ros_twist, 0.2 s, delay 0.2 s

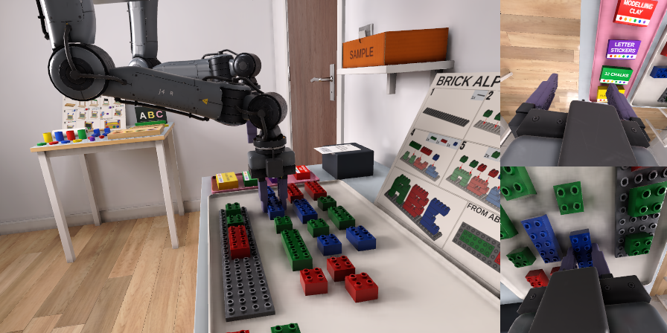R 357 -177 782, 0 0 -100, -99 -12 0, 31. L 320 140 881, 0 0 -100, 0 -100 0, 94. Base. Camera 323 -821 1062, -2 96 -28, 100 0 -7

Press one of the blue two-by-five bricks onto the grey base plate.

right_twist: {linear: {x: -0.006, y: -0.020, z: 0.066}, angular: {x: 0.00, y: 0.00, z: 0.00}}
right_gripper: {position: 0.016}
left_twist: {linear: {x: 0.000, y: 0.000, z: 0.000}, angular: {x: 0.00, y: 0.00, z: 0.00}}
left_gripper: {position: 0.094}
cmd_vel: {linear: {x: 0.000, y: 0.000}, angular: {z: 0.00}}
